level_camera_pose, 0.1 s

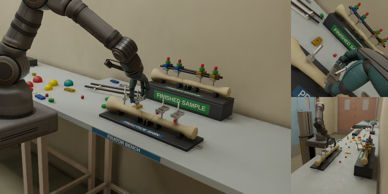R -4 322 983, -3 100 5, 62 -2 79, 48, tips 13 9 104, 20 69 106, 6 69 105. Base. Camera 423, 2 31 95, 100 -7 0
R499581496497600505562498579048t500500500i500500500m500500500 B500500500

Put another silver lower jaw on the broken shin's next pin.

R499582496497600505562498579033t500511499i499493500m500494499
